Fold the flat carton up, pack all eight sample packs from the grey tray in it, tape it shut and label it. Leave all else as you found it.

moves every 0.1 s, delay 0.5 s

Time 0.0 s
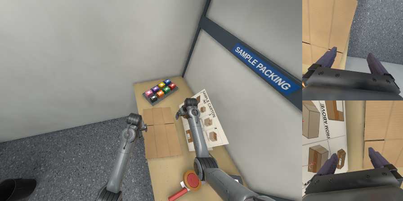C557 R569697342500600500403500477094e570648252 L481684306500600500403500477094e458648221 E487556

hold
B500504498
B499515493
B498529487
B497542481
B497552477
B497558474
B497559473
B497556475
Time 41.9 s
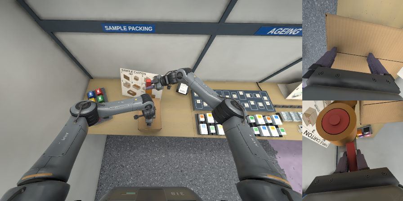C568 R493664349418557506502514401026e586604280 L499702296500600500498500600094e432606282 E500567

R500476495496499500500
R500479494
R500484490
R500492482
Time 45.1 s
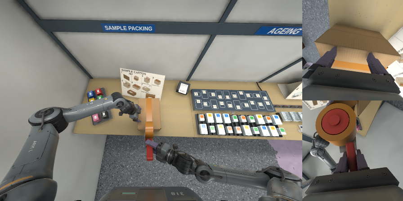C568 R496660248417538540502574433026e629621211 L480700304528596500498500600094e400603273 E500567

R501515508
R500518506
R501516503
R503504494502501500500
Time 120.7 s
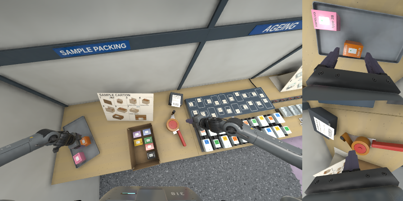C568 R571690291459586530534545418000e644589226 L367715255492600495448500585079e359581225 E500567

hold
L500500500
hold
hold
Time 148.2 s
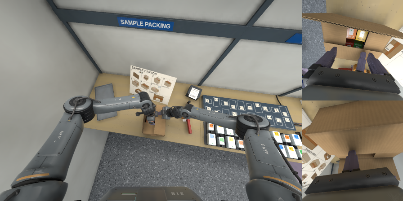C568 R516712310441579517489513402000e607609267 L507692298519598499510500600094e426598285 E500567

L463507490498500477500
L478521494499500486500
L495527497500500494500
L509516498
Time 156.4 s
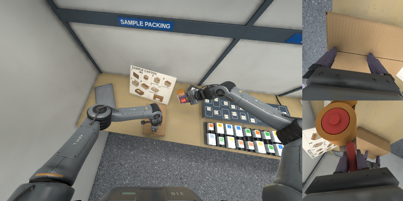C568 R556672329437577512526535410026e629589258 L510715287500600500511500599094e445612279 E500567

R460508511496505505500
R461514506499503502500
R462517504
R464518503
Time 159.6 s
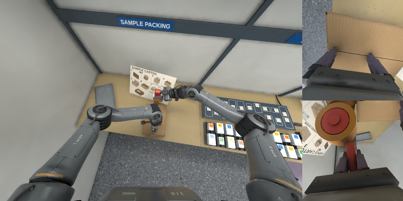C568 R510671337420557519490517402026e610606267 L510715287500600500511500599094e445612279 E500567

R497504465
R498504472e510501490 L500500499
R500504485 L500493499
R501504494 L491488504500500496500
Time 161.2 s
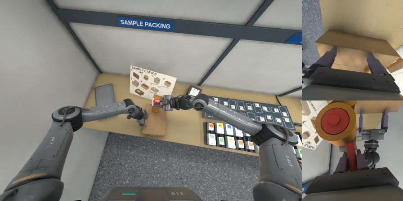C568 R507663310420556522490524403026e625606252 L491714298528596497511500599094e413609276 E500567

R493515430512500499500
R493516434511500499500
R493516439510499499500e489522465
R494515448507499499500e489517472
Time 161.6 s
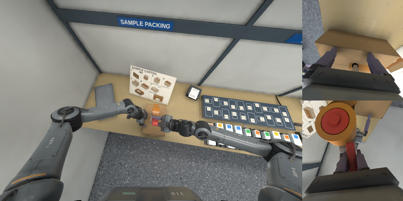C568 R504666280421550536490548413026e631612234 L491714298528596497511500599094e413609276 E500567

R496512458503499499500e491512478
R497511471500499499500e494507486
R498512483e496504494
R500509498
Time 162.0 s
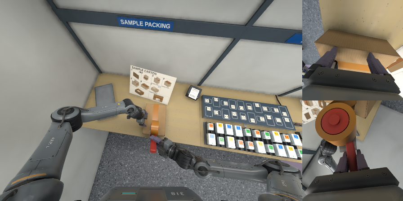C568 R501671252422542547492567427026e628623216 L491714298528596497511500599094e413609276 E500567

R501505509
R501507512
R501513510
R501518507
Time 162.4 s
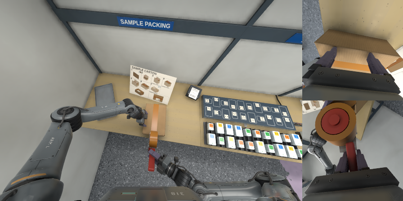C568 R500676236423540549493572431026e625626209 L491714298528596497511500599094e413608276 E500567

R501519505
R502510499503501500500
R503496489499501500500
R503490484497500500500
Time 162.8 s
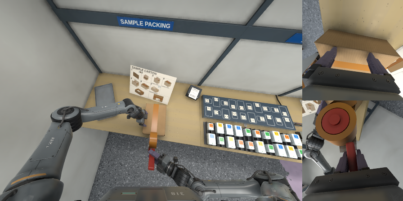C568 R500680238422541547493569428026e624626211 L491714298528596497511500599094e413608276 E500567

R502494490
hold
hold
hold
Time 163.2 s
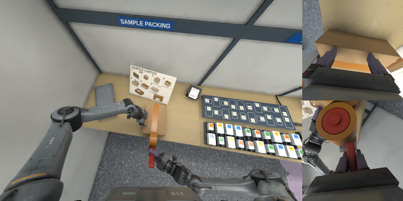C568 R500686238423541548492569428026e624627210 L491714298528596497511500599094e413608276 E500567

R500499500502500500500
hold
hold
R500499500
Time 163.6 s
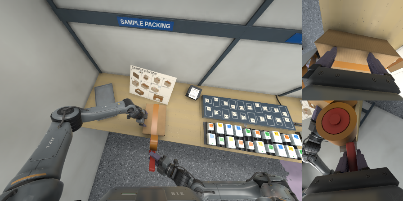C568 R501684234422543546492566426026e624627209 L491714298528596497511500599094e413608276 E500567

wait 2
R523498497502500500500
R546497494503500500500
R557498493503500499500e532460499 L499506500500499501500
R553498494503500499500
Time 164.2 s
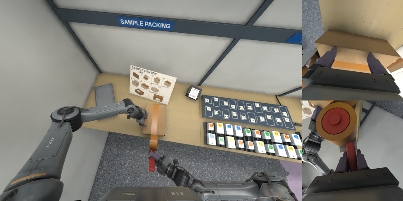C568 R500684234422543547492567426026e624627209 L491714298528596497511500599094e413608276 E500567

R552500499504499497500
R554504504505497494500
R551509515507494487500
R545513526509491481500
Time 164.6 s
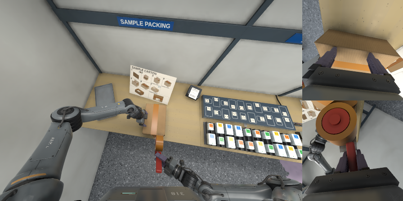C568 R516683232423542548493569428026e634615208 L491714298528596497511500599094e413608276 E500567

R536516533510490478500
R531517535510489476500
R528517536510489476500
R527516536510490476500
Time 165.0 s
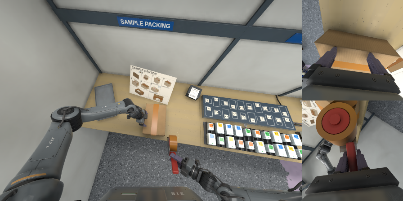C568 R539685234425547546504573432026e643598208 L491714298528596497511500599094e413608276 E500567

R527516536510489476500
R527516536510489476500
R528515537511489476500
R528515537510489476500
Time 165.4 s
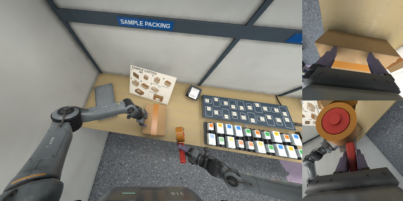C568 R554693249437566542541574446026e646590212 L491714298528596497511500599094e413608276 E500567

R528515537510490476500
R528514538510490477500e494511515
R528514536510489477500
R528514538510489477500
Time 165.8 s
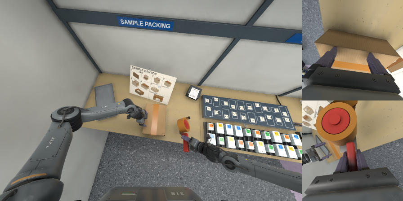C568 R565701265457579543573559465026e645591216 L491714298528596497511500599094e413608276 E500567

R526519534510490478500
R523524532509491480500
R516532521506494485500
R509538513505497492500
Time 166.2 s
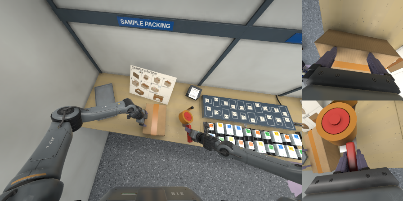C568 R578708282479585549594531486026e643596222 L491714298528596497511500599094e413608276 E500567

R504542504
R501539500502500500500
R500529499
R500519498500500500524
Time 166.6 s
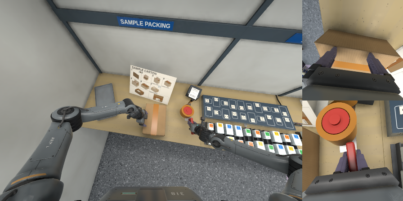C568 R588719295497583556600503501026e637606229 L491714298528596497511500599094e413608276 E500567

R501508500
hold
hold
hold
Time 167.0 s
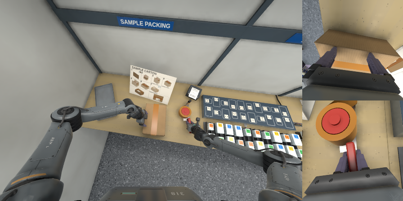C568 R588736297499582557600500502026e628617231 L491714298528596497511500599094e413608276 E500567

hold
hold
hold
hold
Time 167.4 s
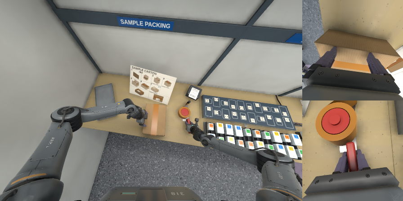C568 R588738297499582558600500502043e627619231 L491714298528596497511500599094e413608276 E500567

hold
R501500499
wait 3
R501481487 L498499500
R501463477501502502497 L497493501
R501461485505509507500e520476487 L499487501
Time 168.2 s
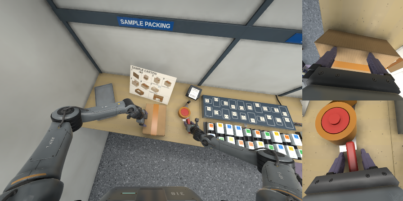C568 R589738297499582557600500502050e627619231 L491714298528596497511500599094e413608276 E500567

R498467502509517513500 L499484501500500500495
R498476517511522517500 L496484503
R499483524512523519496 L495486503500500501488
R499486527513524519500 L492489505
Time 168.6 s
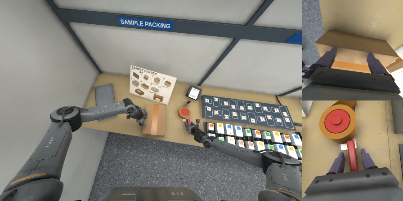C568 R589730291499582558600501501050e633613228 L491712298528596497510500599094e412608276 E500567

R499486527513524519497 L490491507500500501491
R499486526512524519500 L488492507e495490503
R500486526512524519500 L489492507500500501493
R501487526512524519500 L489492508500500502500
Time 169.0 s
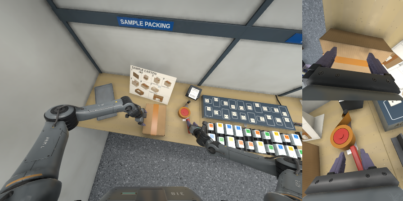C568 R589719296500572570593526473043e635611225 L489706299527596497510500600084e409604277 E500567

R501487525512524519495 L488492507500500502492
R502487525512524518500 L488492508
R500487524512524518497 L487493508500500501493
R500487524512524518500 L487494508
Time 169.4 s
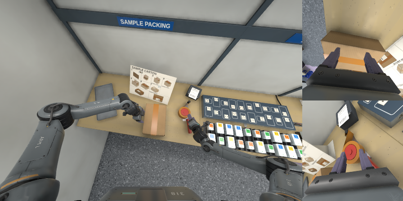C568 R588712308509559580566557451040e630618224 L485702302526597497510500600068e406600277 E500567

R502488525512524518500e475518510 L488493508500500501492
R505494528512523517500 L488493508500500502500
R507502532510520515500 L488493508500500502493
R511515531506513510500 L488493508
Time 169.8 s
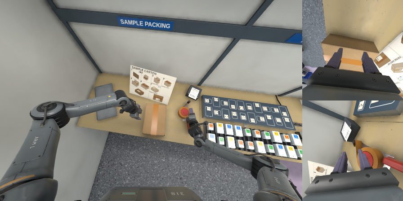C568 R589707319524548584526581446032e621627225 L479698305524597498510500600053e404597277 E500567

R514524531503506505497 L488493508500500501492
R515528530501502502497 L488493508
R514528526500500500497 L488493507501500501500
R508518515 L492496504
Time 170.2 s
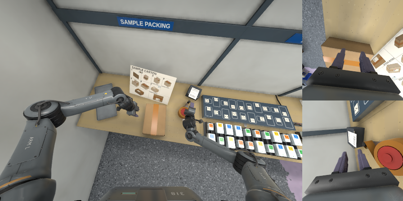C568 R591704332541543581486590459032e609635230 L474695309521598497510500600038e402595277 E500567

hold
hold
hold
hold
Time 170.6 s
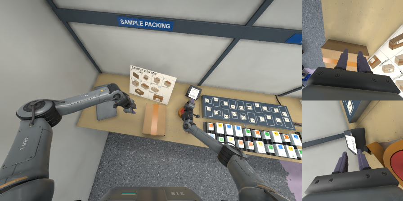C568 R597716345544542580479591464029e596639238 L468692312520598498510500600030e399592277 E500567

hold
hold
R506507511
R512512521
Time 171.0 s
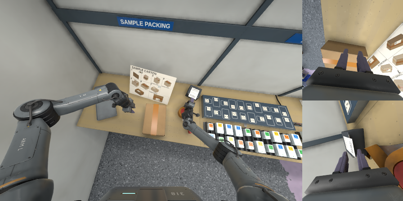C568 R598717346543542580480591463029e595639239 L468692313520598498510500600030e399592277 E500567

R511510523
R509507518
R506504511
R503501505
hold
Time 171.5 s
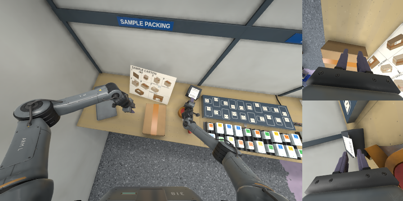C568 R600720349543542580480591463029e590639243 L468692312520598498510500600030e399592277 E500567

hold
R500500500500500500471
hold
hold
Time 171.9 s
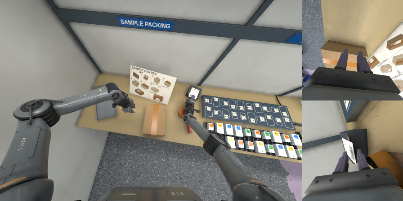C568 R603722356543542580480591463029e583638249 L468692313520598498510500600030e399592277 E500567

hold
hold
hold
R500501500
hold
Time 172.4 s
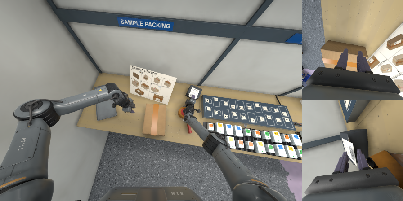C568 R604722356543542580480591463029e583638249 L468692313520598498510500600030e399592277 E500567

R499507498
R498502496
R496495493
R493484487
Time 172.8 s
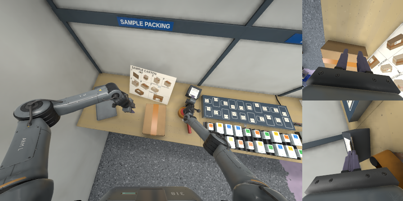C568 R604720356544540581481592465000e584638249 L468692313520598498510500600030e399592277 E500567

R490478482
R493470483e538492481
R491464483e536489483
R489463481
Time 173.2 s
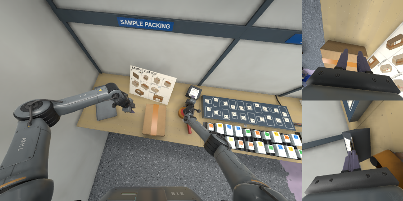C568 R603719356544541580480591464000e588638247 L468692313520598498510500600030e399592277 E500567

R486465480
R480468479500499500500
R472471477500497500500
R461480477501496500500
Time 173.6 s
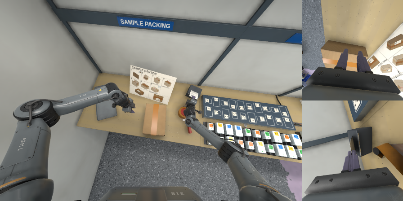C568 R599706348543542580480591463000e604635238 L468692313520598498510500600030e399592277 E500567

R453488477501495500500
R448493478500494500500e483510503
R448495478500494499500e479512503
R448495479501494499500e473517496
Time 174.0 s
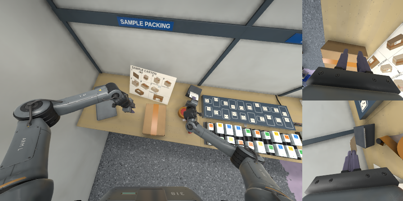C568 R590691338541543580481590462000e612632233 L468692313520598498510500600030e399592277 E500567

R447496478500494500500e468522483
R448496478500494500500e464524474
R448496478501494500500e461523470
R448495478501494500500e458520467
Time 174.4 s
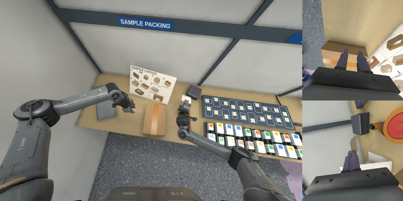C568 R568687328534543584484590460000e606636233 L468692313520598498510500600030e399592277 E500567

R448495478500494500500e457516465
R448496478500494500500e456512464
R448496478500494500500e455508464
R448495478500494500500e455503464
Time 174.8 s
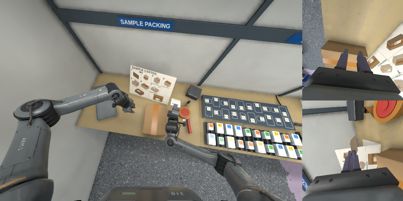C568 R545685319526542587488591459000e591646223 L468692312520598498510500600030e399592277 E500567

R449496478501494500500e460500470
R453501480501494500500e470498483
R460508483500495500500
R476519490500497500500
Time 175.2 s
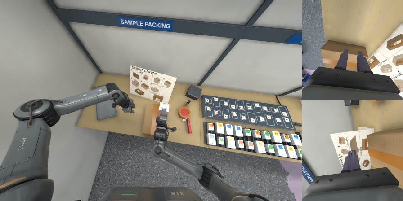C568 R522683309518543589492590458000e571651208 L468692313520598498510500600030e399592277 E500567

R491525496
R499518499
hold
hold
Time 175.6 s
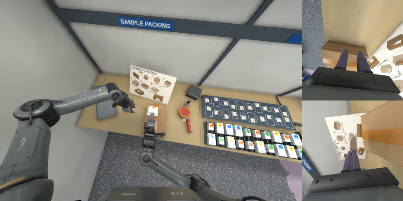C568 R501684300510542590495591458000e556651199 L468692313520598498510500600030e399592277 E500567

hold
R500508500
R499516500
R499520499
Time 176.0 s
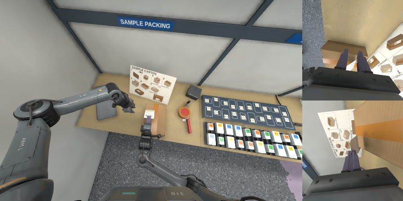C568 R499691299510542590496591458000e554650199 L468692313520598498510500600030e399592277 E500567

R500520496 L503501500
R500519493 L515506499
R499517490 L529512497
R500517490 L535514496
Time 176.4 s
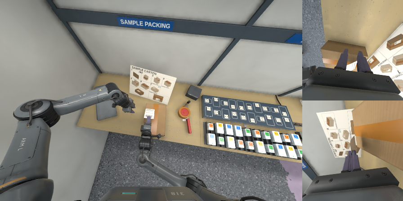C568 R499695299510542590496591458000e554650199 L468692313520598498510500600030e399592277 E500567

R499517491 L535513496
R499518492 L534514497500500501500e531509509
R499518492 L534515497
R500512495 L532516496
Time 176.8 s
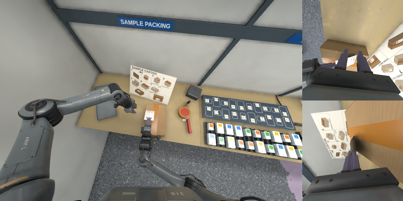C568 R499703296510542590495591458000e552650199 L474695312520598498510500600030e404594279 E500567

R500504498 L528519495
L521525493
L513528492500501500500
L506523495
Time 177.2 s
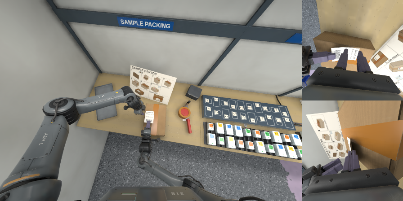C568 R498711293509542590495591458000e550650198 L490701310519598498510500600030e418599282 E500567

L502515499
L500507500
R500500499500500500512
hold
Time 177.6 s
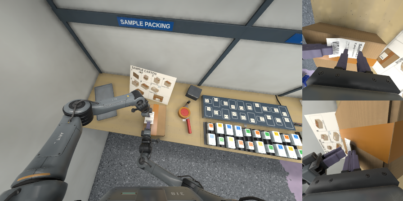C568 R498712292509542590496591458000e549650198 L499712308519598498510500599030e428606281 E500567

L500507500
hold
R500501498
hold
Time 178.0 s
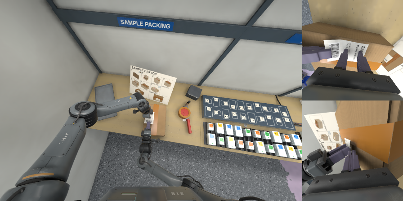C568 R498712292509542590496591458000e549650198 L500714307519598497511501599030e430608281 E500567

hold
hold
hold
hold
